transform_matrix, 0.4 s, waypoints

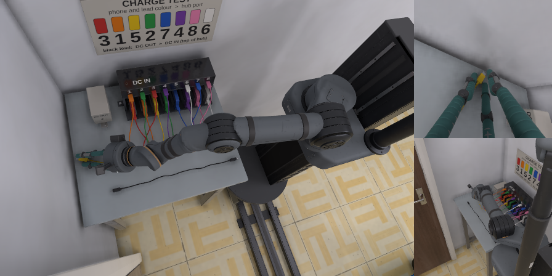R 848 -92 23, 74 -35 -57, 52 -24 82, 29. Base. Camera 678 267 960, -27 -32 -91, -94 30 17
matrix: 0.424 0.521 0.740 0.848 0.905 -0.235 -0.353 -0.092 -0.010 0.820 -0.572 0.023; gripper: 0.029
base: 0.000 0.000 0.000

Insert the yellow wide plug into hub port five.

matrix: 0.425 0.519 0.742 0.848 0.905 -0.243 -0.348 -0.092 0.000 0.820 -0.573 0.020; gripper: 0.000
